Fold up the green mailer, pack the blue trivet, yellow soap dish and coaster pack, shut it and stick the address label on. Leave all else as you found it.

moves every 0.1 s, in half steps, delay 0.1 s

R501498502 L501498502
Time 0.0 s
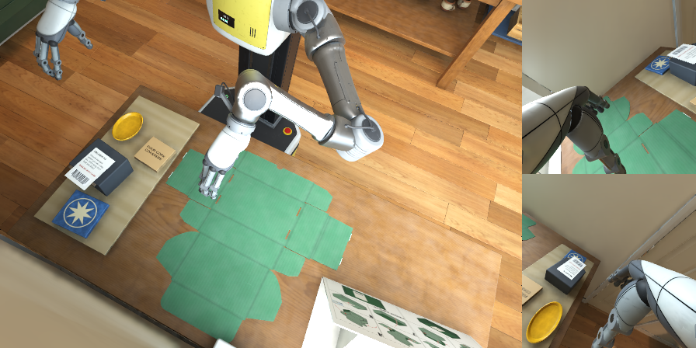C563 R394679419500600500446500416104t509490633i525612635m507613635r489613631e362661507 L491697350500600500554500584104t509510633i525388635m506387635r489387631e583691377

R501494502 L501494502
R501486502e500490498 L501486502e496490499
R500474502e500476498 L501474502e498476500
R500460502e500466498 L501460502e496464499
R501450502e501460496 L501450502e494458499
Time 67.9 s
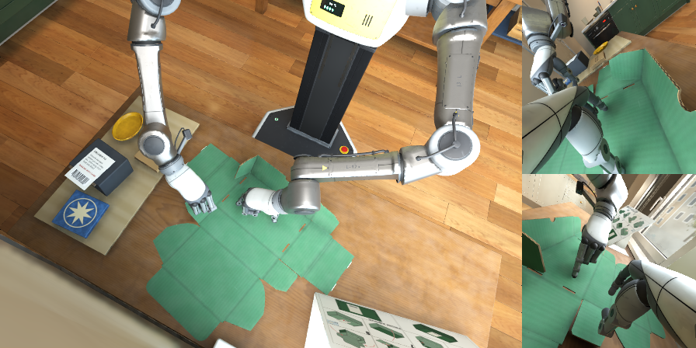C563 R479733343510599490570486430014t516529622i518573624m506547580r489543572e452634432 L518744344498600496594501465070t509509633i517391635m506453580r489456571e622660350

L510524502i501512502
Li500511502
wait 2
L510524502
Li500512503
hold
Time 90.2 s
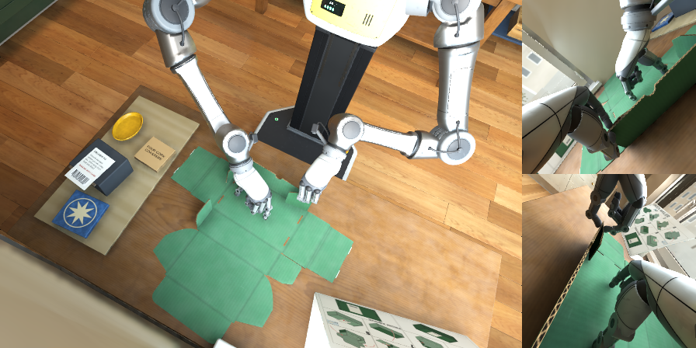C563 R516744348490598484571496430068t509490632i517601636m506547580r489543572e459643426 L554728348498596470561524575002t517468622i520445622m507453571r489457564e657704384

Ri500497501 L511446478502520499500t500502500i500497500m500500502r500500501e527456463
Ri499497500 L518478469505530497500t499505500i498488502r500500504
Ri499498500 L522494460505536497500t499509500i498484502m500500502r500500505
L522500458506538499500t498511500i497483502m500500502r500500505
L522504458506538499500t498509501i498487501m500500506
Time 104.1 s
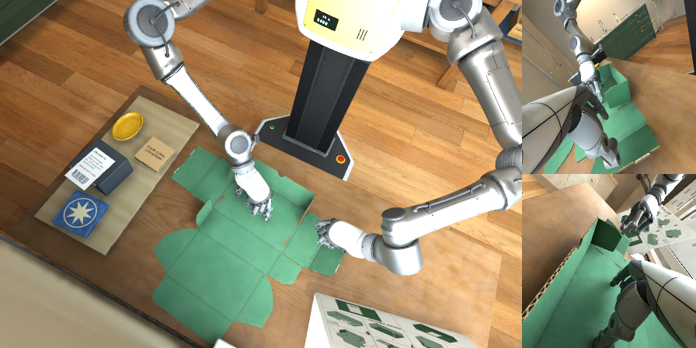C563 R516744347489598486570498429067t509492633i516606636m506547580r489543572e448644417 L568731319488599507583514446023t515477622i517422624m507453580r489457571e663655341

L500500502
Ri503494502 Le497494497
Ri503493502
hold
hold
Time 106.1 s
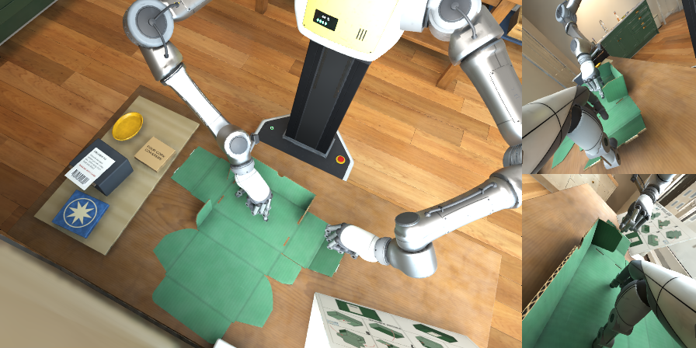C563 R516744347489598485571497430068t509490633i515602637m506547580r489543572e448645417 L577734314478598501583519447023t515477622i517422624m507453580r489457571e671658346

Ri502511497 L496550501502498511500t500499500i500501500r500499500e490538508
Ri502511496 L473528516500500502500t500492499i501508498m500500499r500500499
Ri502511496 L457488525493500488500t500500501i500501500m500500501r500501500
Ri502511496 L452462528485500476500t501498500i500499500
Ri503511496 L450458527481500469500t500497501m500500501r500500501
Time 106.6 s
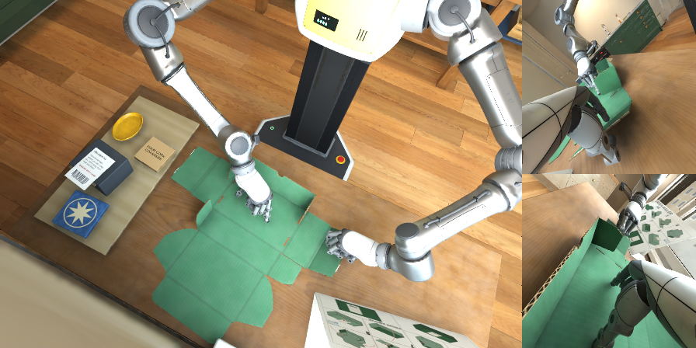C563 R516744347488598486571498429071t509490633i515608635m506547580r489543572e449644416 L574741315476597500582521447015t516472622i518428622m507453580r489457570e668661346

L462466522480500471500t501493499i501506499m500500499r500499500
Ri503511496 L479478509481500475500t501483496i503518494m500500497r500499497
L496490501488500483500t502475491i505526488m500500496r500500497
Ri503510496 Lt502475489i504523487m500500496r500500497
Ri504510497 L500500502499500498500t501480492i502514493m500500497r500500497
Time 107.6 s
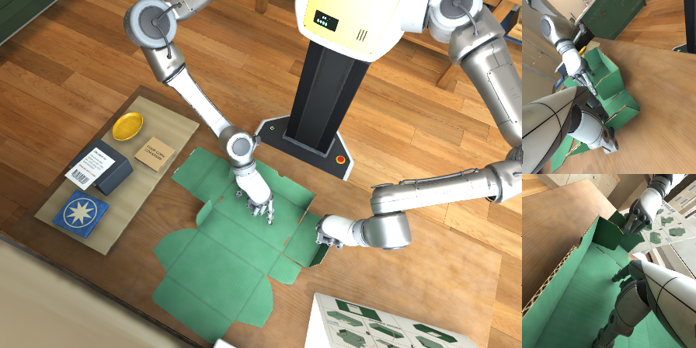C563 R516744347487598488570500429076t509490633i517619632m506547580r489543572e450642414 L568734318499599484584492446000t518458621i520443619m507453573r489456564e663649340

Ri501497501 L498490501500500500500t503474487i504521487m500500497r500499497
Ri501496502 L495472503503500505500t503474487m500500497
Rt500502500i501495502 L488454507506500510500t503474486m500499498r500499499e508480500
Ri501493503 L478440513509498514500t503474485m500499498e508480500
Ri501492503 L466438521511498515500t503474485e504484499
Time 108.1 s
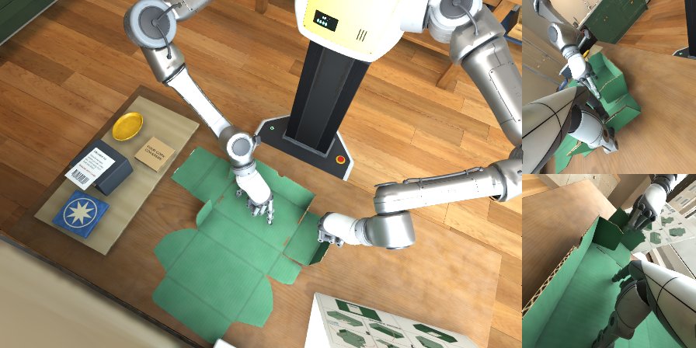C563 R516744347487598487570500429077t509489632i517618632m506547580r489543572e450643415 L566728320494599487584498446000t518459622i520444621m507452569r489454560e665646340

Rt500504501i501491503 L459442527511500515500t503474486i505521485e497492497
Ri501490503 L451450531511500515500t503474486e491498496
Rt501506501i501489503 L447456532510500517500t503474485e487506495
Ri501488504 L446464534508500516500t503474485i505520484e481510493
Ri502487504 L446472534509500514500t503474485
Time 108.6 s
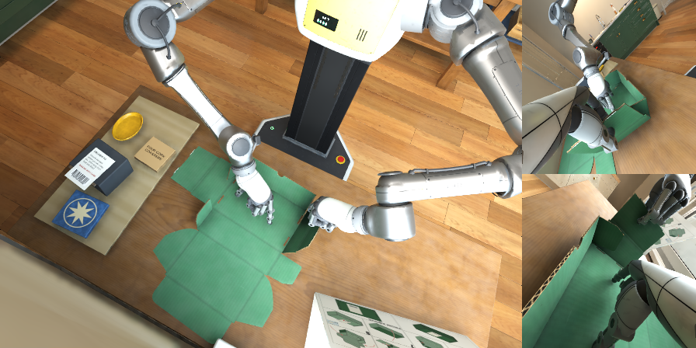C563 R516744347487598487571500429077t509489632i516617632m506547580r489543572e449643415 L554716327481598496583514446000t518459622i520445621m507451567r489454560e662646339

Ri502485504 L454478528507498512500t503473485
Ri502483505 L473482516t503473484
Ri502481505 L498494500500500502500t501484492i502511492
Ri502480506 L525500483497502495500t500498499i500501500m500500501
L541506473494500490500t500500499i499500500m500500501
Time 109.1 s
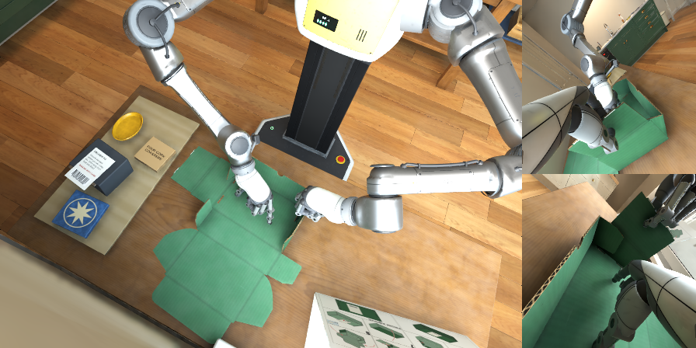C563 R516744347488598486570499429076t509489632i516616633m506547580r489543572e449643416 L549714331476597499583520447000t518460623i521445621m507451567r489454560e661647339

L546510470493500488500i499500500
Ri502484504 L543520475493500488500i500501499m500500499
L534524479495500488500t500499500i500501499
L524500485496500491500t500502500i500498499e504482499
L512452493498500493500t499506500i499492500m500500502r500501502
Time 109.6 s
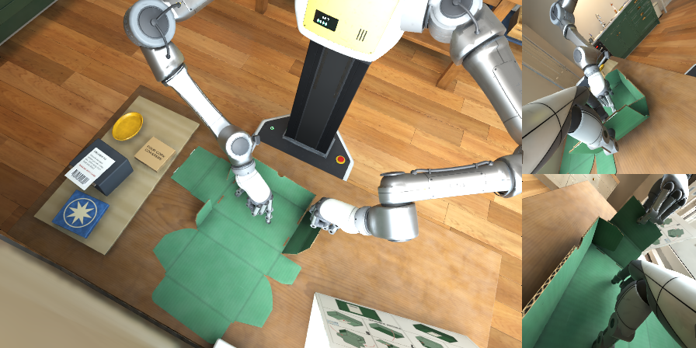C563 R516744347488598486570499429075t509489632i516613634m506547580r489543572e449643416 L560718324485599493584509447000t518461623i520444622m507451567r489454560e665644340

L494432480501500496500t498510499i498485501m500500504r500501505
L473460450507498498500t499510499i498486502m500502509r500501506
L455494423513494499500t499505500m500501507r500501506
L447508411515492499500m500500506r500501505
L450512416513494499500m500500505r500501504e407526476
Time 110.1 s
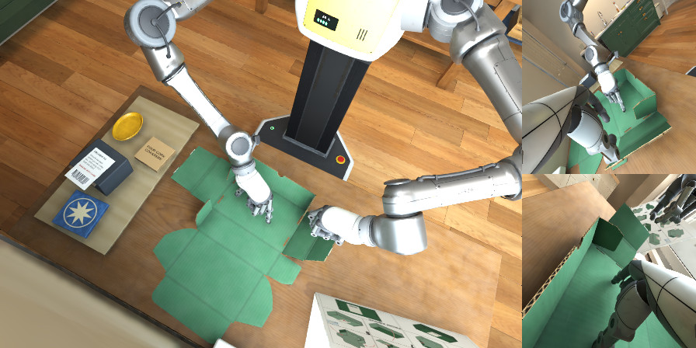C563 R516744347488598486571499429074t509489632i516613634m506547580r489543572e449643415 L556709314487599497585509449015t516472622i518429623m507452575r489455567e658642337

L458520426511494498500r500501503e412526483
L467538443509494498500e422530491
L478560462504496499500e435538497
L488578481e450544502
L496592493e461552509
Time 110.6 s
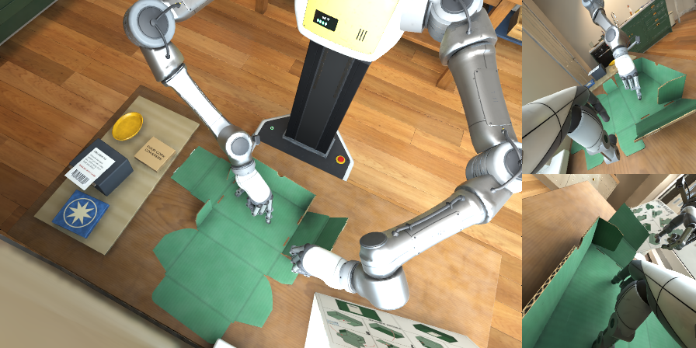C563 R516744347488598486570499429074t509489632i516613634m506547580r489543572e449643415 L546719296487599507588514454015t516471623i518428623m507453580r489457571e635653333

L499598498e464556514
L500600502e461556515
L500580502e466546514
L500542502e478524507
Ri503484504
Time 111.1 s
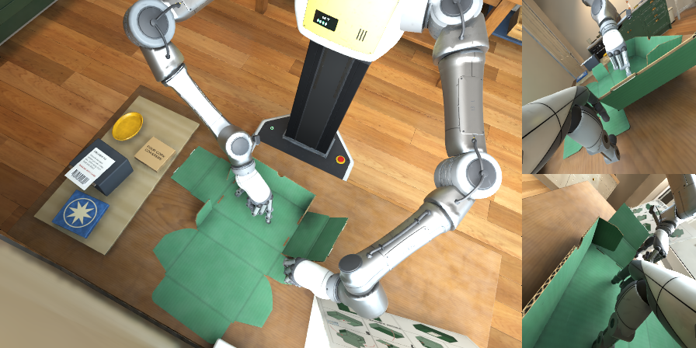C563 R516744347488598486570499429074t509489632i516613634m506547580r489543572e449643415 L546742296488599507588514454015t516471623i518428623m507453580r489457571e628664336

hold
hold
hold
hold
hold
hold
hold
hold
hold
hold
hold
hold
Ri502484504
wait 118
R497518503 L504500509500494500500
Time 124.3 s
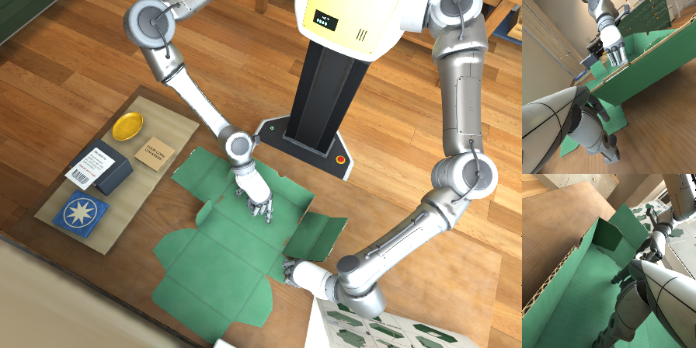C563 R516744347488598486570499429074t509489632i516612634m506547580r489543572e449643416 L546743296488599506588514454015t516471623i518428623m507453580r489457571e628664336

R501514504500498498500 L508500516500488500500
R502514509500496498500 L513498522500488500500
R502512517500492498500 L513498522500488500500
R500514525500490498500 L513498522500486500500
R502514527500490498500 L511498523502486500500
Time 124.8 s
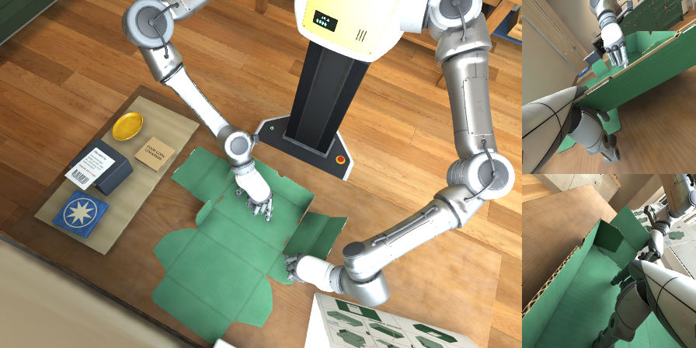C563 R517744348489598486573498432070t509491633i516608635m506547580r489543572e448643416 L549743299488599505592513463015t516471623i518428623m507453580r489457571e637663337

R501516529502490499500 L511498523500488500500
R500516525502490499500i503490502 L511500521500488502500
R500516518 L507500514
L502500507
R498516510
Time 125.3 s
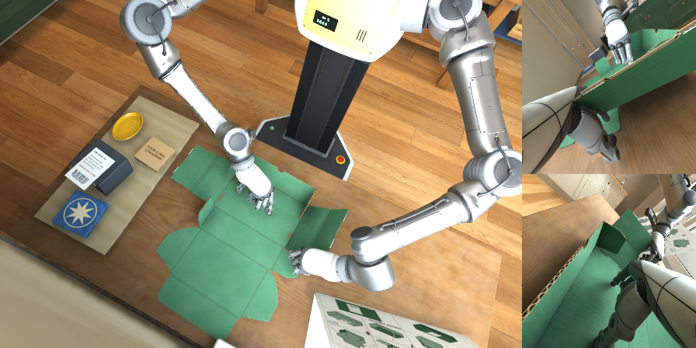C563 R517744351490598485578498437068t509492633i515607635m506547580r489543572e447642418 L551743304486599504595514471015t516471623i518428623m507453580r489457571e646662338

hold
Ri504490503
hold
Ri505490502 L499498504
hold
Ri504493502
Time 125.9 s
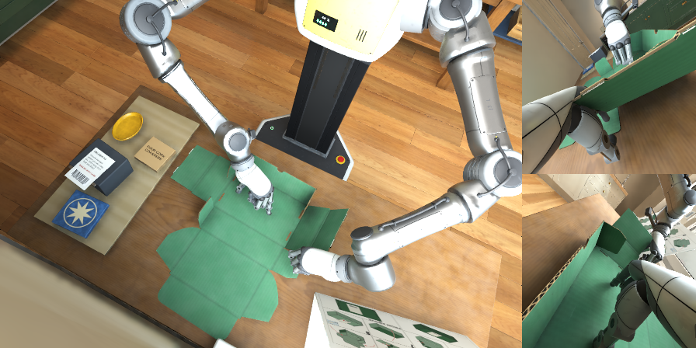C563 R517744351490598485578498437067t509492633i516605636m506547580r489543572e447642417 L551743304486599504595514471015t516471623i518428623m507453580r489457571e647662338

Ri504495501
Ri504497501
Ri504498501
Ri504499501
Ri504500500
Ri503501500
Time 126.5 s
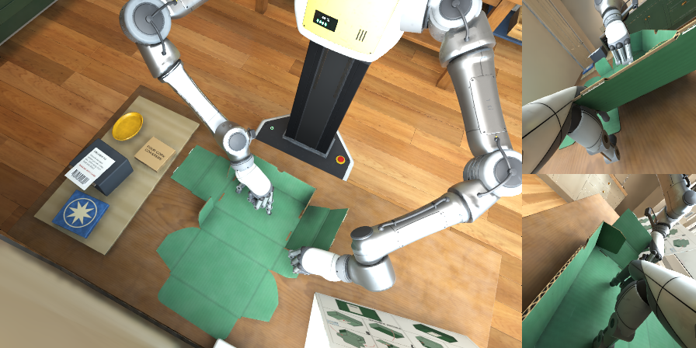C563 R517744352490598485578498437067t509493633i517607636m506547580r489543572e447642418 L551743304486599504595514471015t516471623i518428623m507453580r489457571e646662338

Ri503501500
Ri503501500 Lt500500499
Ri503502500
Ri503502499
Ri503503499
hold
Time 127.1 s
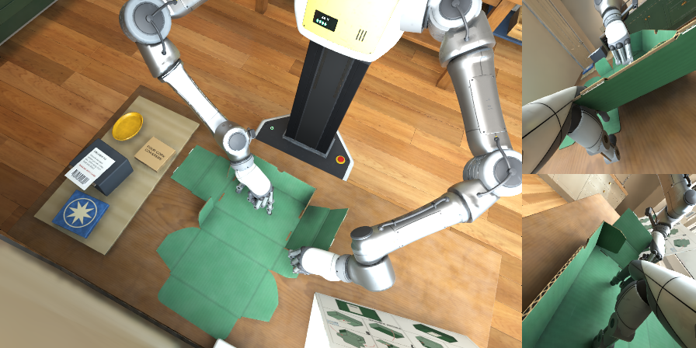C563 R517744352490598485578499437067t509494633i517609635m506547580r489543572e447642417 L551743304487599504595514471015t516471622i518428623m507453580r489457571e646662338

hold
Ri502500500
Ri502498501
Ri502497501
Ri502496502
Ri502495502
Ri502494502
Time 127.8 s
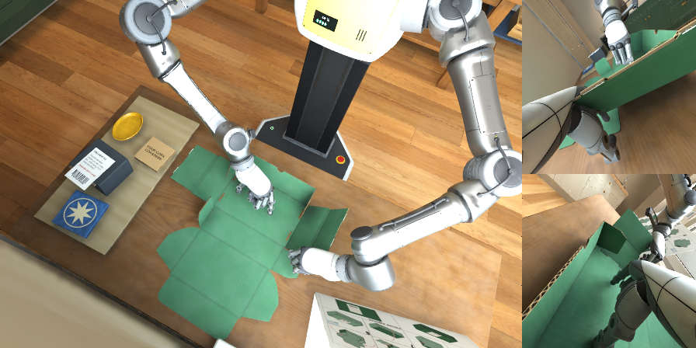C563 R517744352490598485578499437068t509494633i517609635m506547580r489543572e447642417 L551743304486599504595514471015t516471622i518428623m507453580r489457571e646662338

hold
hold
Ri501495501
hold
hold
hold
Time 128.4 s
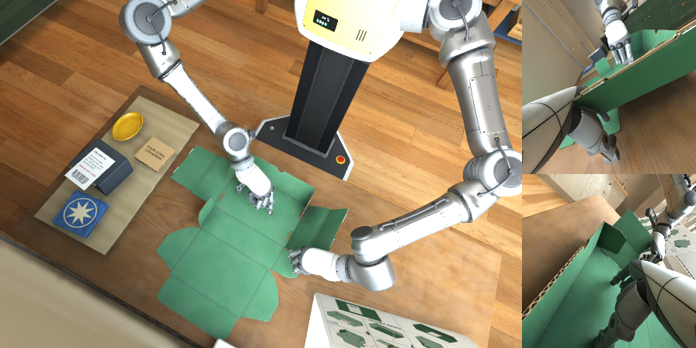C563 R517744352490598485578499438068t509493633i516609635m506547580r489543572e447642417 L551743304487599504595514471015t516471622i518428623m507453580r489457571e646662338

hold
Ri501493502
hold
Ri501492502
hold
Ri502492502
Ri502492502
Ri502491502
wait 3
R499516514500500498500i502490502
R501516521 L498498500500502500500
R502516525502498499500i502489503 L496498499500504500500
R503518523502498499500 L494498499498504500500
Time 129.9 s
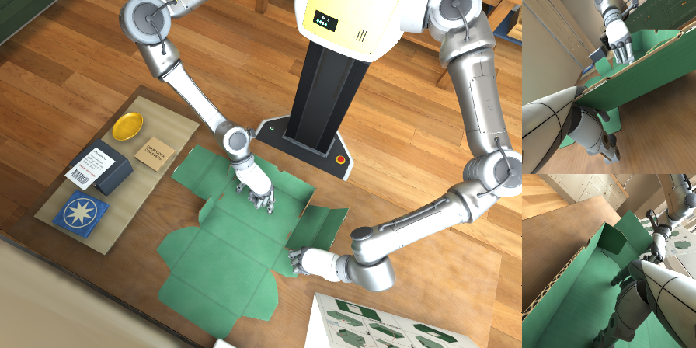C563 R518744353490598484579498439068t509493633i515607635m506547580r489543572e446642418 L551743304487599505594514470015t516471622i518428623m507453580r489457571e646663338

R501524515 L497498497498504500500
R498530508i504491502 L497498497
Ri504493502 L496500499500502500500
R496532507i505494501 L496500499
Ri505495501
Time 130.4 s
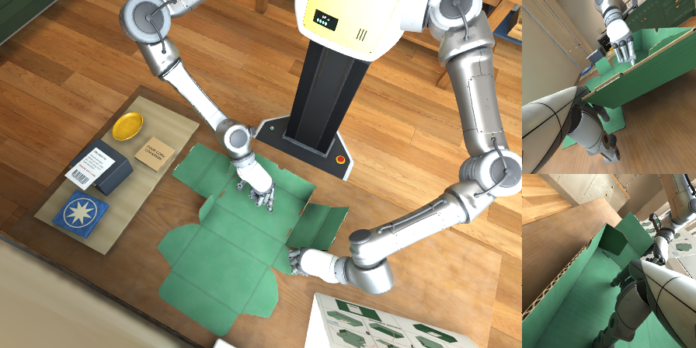C563 R518744354490598484580498440068t509492633i515606636m506547580r489543572e446643419 L550743303487599504594514468015t516471622i518428623m507453580r489457571e644663338

Ri505496501
Ri505495502
Ri506495502
Ri506494502 L500500498
hold
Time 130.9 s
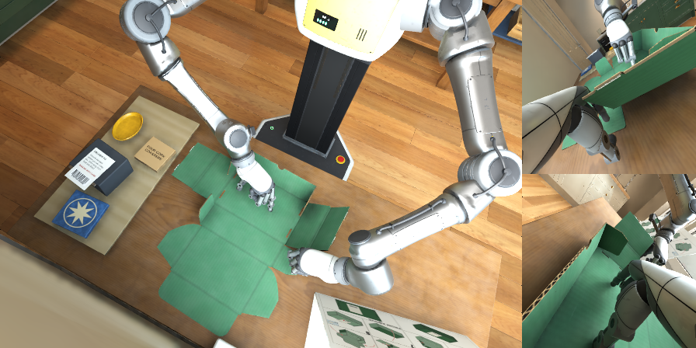C563 R518744354490598484580498439068t509492633i515606636m506547580r489543572e446643419 L550743303487599504594514468015t516471622i518428623m507453580r489457571e644663338

hold
Ri506494502
hold
hold
Ri506494502
hold
Ri507494502
Ri507495501
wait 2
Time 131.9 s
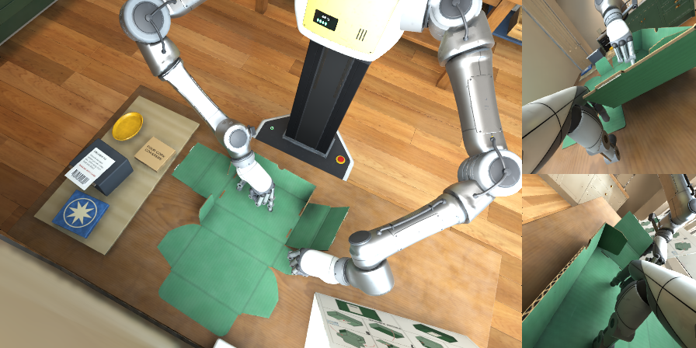C563 R518744354490598484579498439068t509492633i516606636m506547580r489543572e446643419 L550743303487599504594514468015t516471622i518428623m507453580r489457571e644663338

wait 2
Ri506493502
Ri506492503
Ri506491503
Ri506490503
Ri506491502
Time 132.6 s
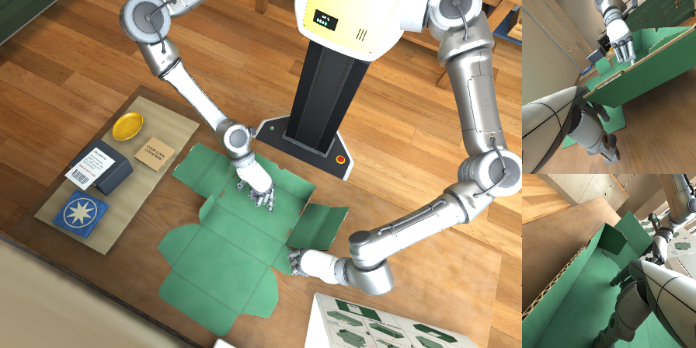C563 R518744354490598484579498439068t509492633i516606636m506547580r489543572e446643419 L550743303487599504594514468015t516471622i518428623m507453580r489457571e644663338

R498532510i507492502
Ri507493502
hold
Ri507493502
hold
Ri506494502
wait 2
Ri507495501
Ri507497501
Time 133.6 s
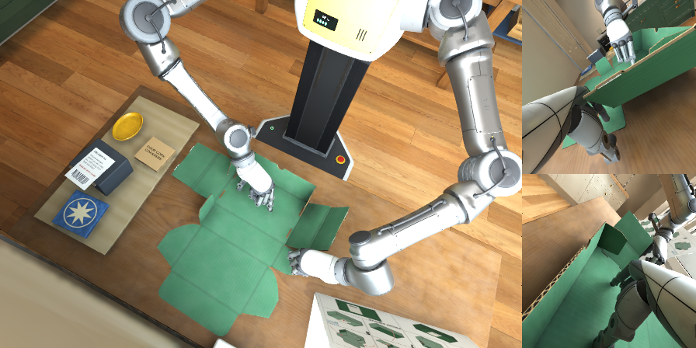C563 R518744354490598484579498439068t509492633i516606636m506547580r489543572e446643419 L550743303487599504594514468015t516471622i518428623m507453580r489457571e644663338

Ri507497501
Ri507497501
hold
hold
Ri506496502 L492514498500502500500e478506497
Ri506495502 L485526494500504500500
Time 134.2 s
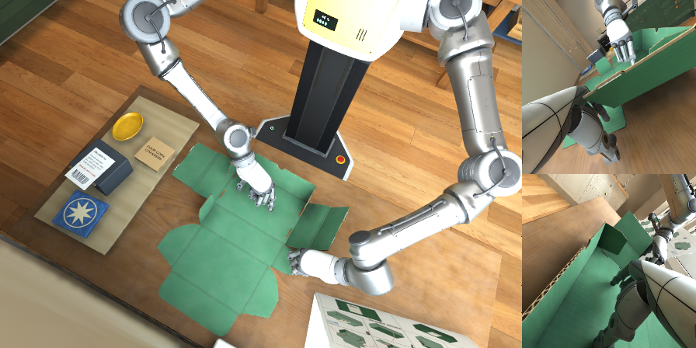C563 R518744354490598484579498439068t509493633i517607635m506547580r489543572e446643419 L550743303487599504594514468015t516471622i518428623m507453580r489457571e644663338

Ri506494502 L486520497
L493508502
R500532508502496499500i506495501 L483500510t500500501
R502532507 L469500517
R503532505502494499500i507496501 L474500514
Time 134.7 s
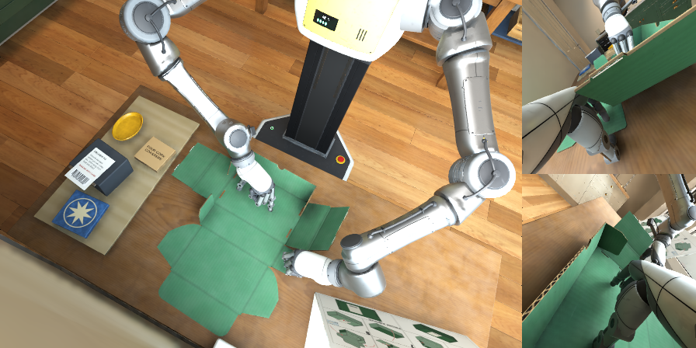C563 R518744354490598484579498439069t509492633i516606635m506547580r489543572e446643419 L545746304487599505593514466016t516473622i518428623m507453580r489457571e638665337

R503532505i507496502
R503532505504494499500i508495502 L495502503t501495500
R503532503504492499500i508495502 L495498503t501493500
L495494503t502492499
L495492503t502491499
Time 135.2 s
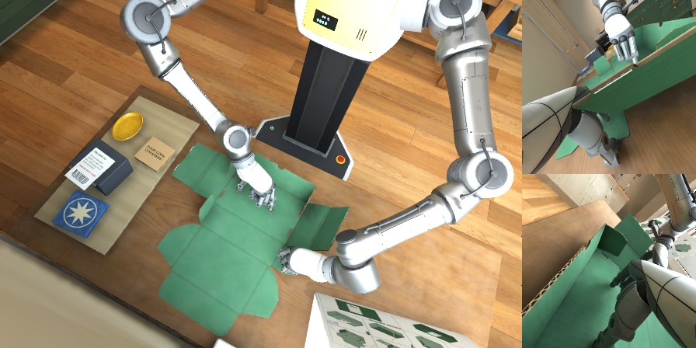C563 R519744354492598484580497440069t509490632i515604636m506547580r489543572e446644419 L544745305487599504593514466020t515477624i518428623m507453580r489457571e638665337

R502532507i509497501 L495490503t502489498
L493488504
L490486506t502488497
L490484506t503487496
L488484505t503485496
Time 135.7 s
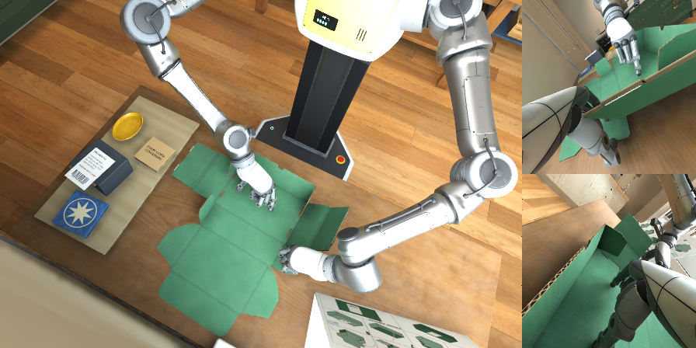C563 R519744354492598483580496440070t509489632i515604636m506547580r489543572e446644419 L544742305487599504593513466020t515477624i518428623m507453580r489457571e639663337

Ri510496502 L488482507t503484496
L486482509t503484496
R500532508504496501500 L483482510t503483495
L481484512t504482495e491488494
R500532510506496501500 L478484513
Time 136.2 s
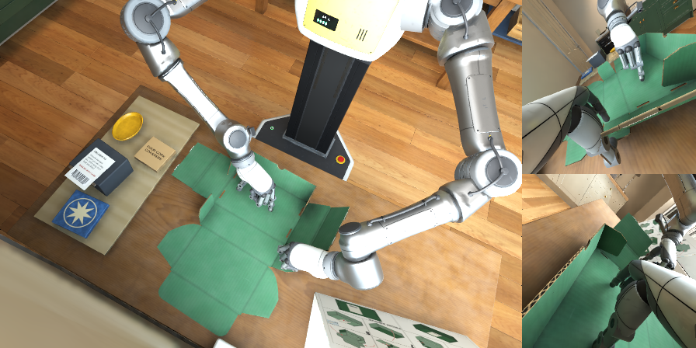C563 R519744354492598483580496440069t509489632i516604637m506547580r489543572e446644419 L543737305487599504593513466019t515475622i518428623m507453580r489457571e639659336

R498532510 L476486515t504481496
R498532510504498501500i510497501 L475488517
R498532510 L473492516t503482497
R497532512504498501500i509497501 L471496518t503484498
Lt502489500
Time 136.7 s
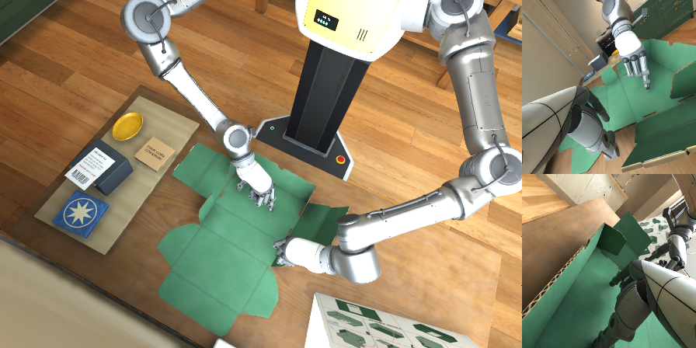C563 R518744354491598483579497438069t509491633i518606636m506547580r489543572e446644420 L538731308487599504593514466003t519459617i518428623m507453580r489457571e638656334

Ri507495501 L490512508t500497503
Lt499506506
Lt497512508
R498532510504498499500i506493502 Lt497516508
Ri506491503 Lt496519509
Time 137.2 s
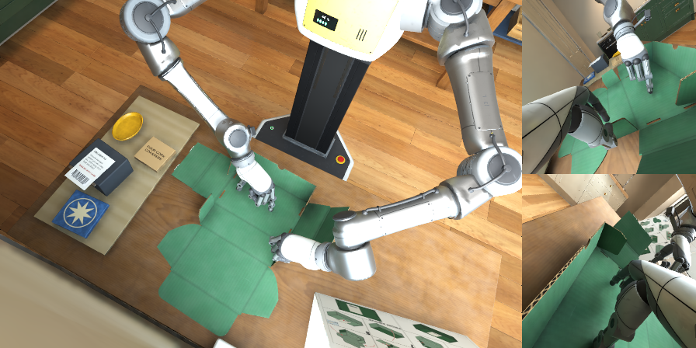C563 R518744354490598484579498438068t509492633i518607635m506547580r489543572e446643419 L537730309486599505593514466000t519456616i518428623m507453580r489457571e638656334

Ri505490503 Lt496520508
R500532510 Lt496518507
Lt497513506
Ri505491502
Lt501495502
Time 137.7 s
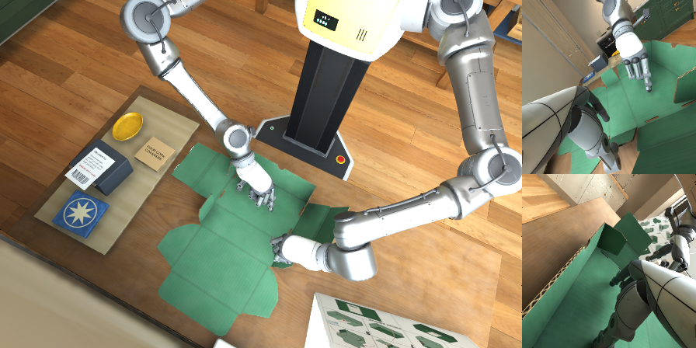C563 R518744354491598484579497439068t509492633i518606636m506547580r489543572e446644419 L538732308488599504593513466030t513486625i518428623m507453580r489457571e638656334

Ri505492502 L495506503t502489500
Lt503485499
Lt503482497
Ri504493502 Lt504480497
Lt504478496
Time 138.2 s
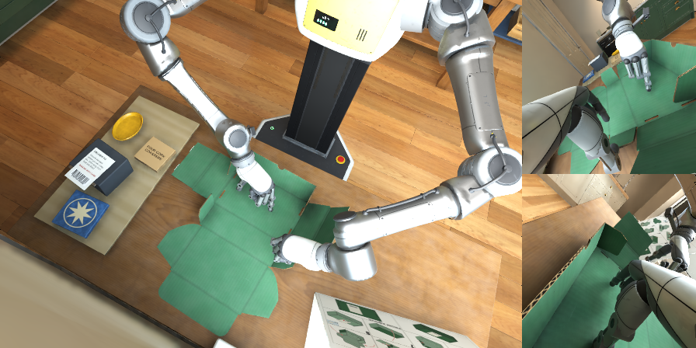C563 R518744354491598484579497439068t509492633i517606636m506547580r489543572e446644419 L538732308488599504593513466027t514484624i518428623m507453580r489457571e638656334

Ri504493501 Lt504479496
R498532510i505494501 Lt504480496
Ri505495501 Lt503483498
hold
Ri505494502 Lt500498503
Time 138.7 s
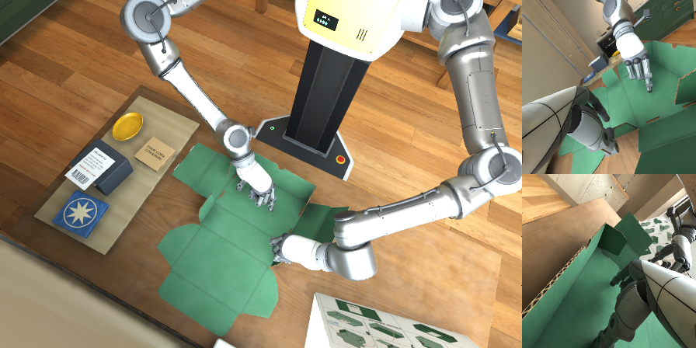C563 R518744354490598484579498439068t509492633i517607635m506547580r489543572e446643419 L537731308487599504593514466000t519457616i518428623m507453580r489457571e638656334

Ri504493502 Lt499505505
Ri504492502 Lt498511507
Ri504491502 Lt497514508
Lt497517508
Ri504490502 Lt497517508
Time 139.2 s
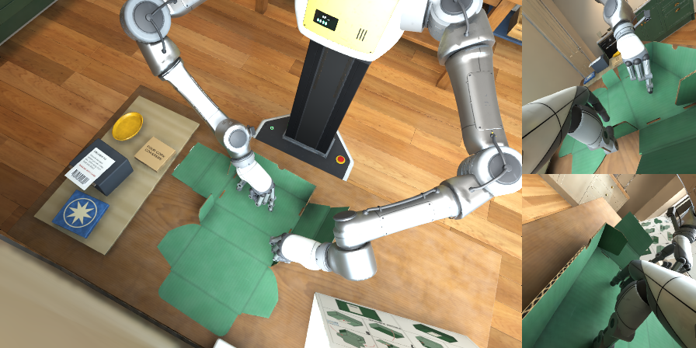C563 R518744354490598484580498440068t509492633i516607636m506547580r489543572e446643419 L537730309487599505593514466006t518463618i518428623m507453580r489457571e638656334

Lt497515507
Lt498509506
Ri505491502
Lt501492501
Lt502487499
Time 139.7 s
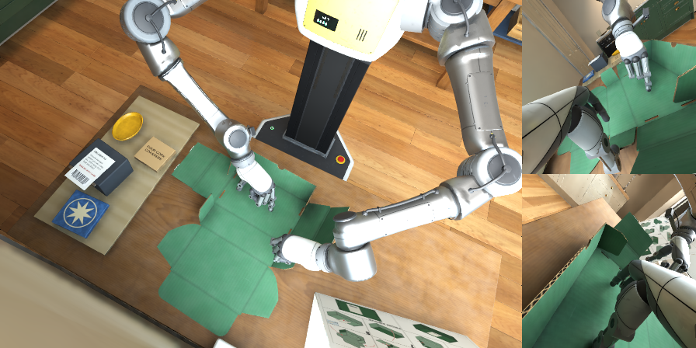C563 R518744354491598484580497440069t509491633i516606636m506547580r489543572e446643419 L538732308488599504593513466030t513487626i518428623m507453580r489457571e638656334

Lt503483498
L490504506t504481497
L481498512t504479496
L471492518t504478496
L464494522t504479496
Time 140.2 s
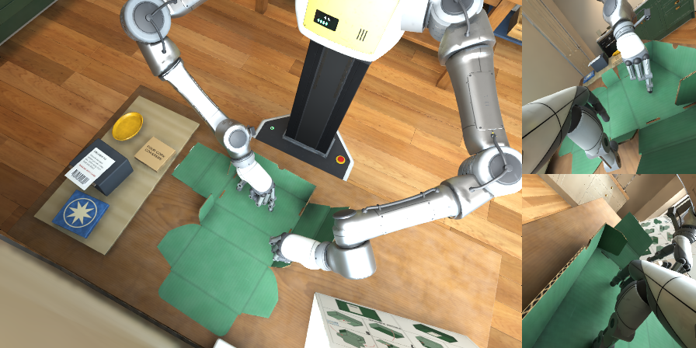C563 R518744354491598483580497440069t509491633i516606636m506547580r489543572e446644419 L536730309488599504593513466021t515478623i518428623m507453580r489457571e638656334

L459502523t503486498
L457510525503500505500
L455516524504500509500t500501501e468518503
L459526523t499504502e468522505
L467532519t499507503
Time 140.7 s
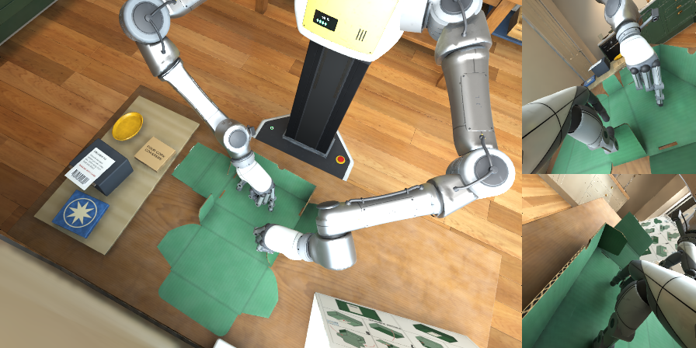C563 R518744354491598484580498439069t509492633i517607635m506547580r489543572e446643419 L524732316484598506592517466003t518460620i518428623m507453580r489457571e630658334

L471536520t498509503
L473534516t499508502
L474536514t499507501
L479534511t499506501
L490520508
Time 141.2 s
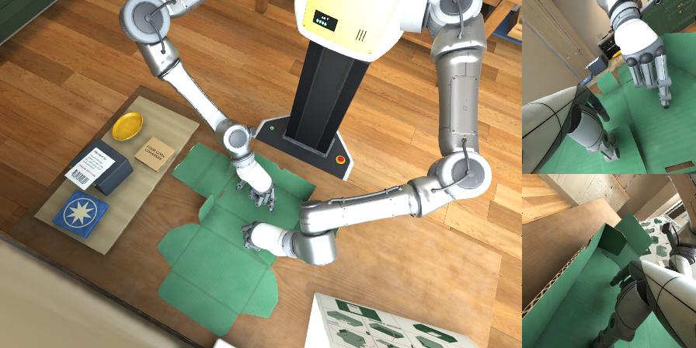C563 R518744354491598484580498439069t509492633i517607635m506547580r489543572e446643419 L517741320484598506592518466015t516471623i518428623m507453580r489457571e623664336

hold
L500500500t500501500
hold
hold
Lt500500499
Lt500499499
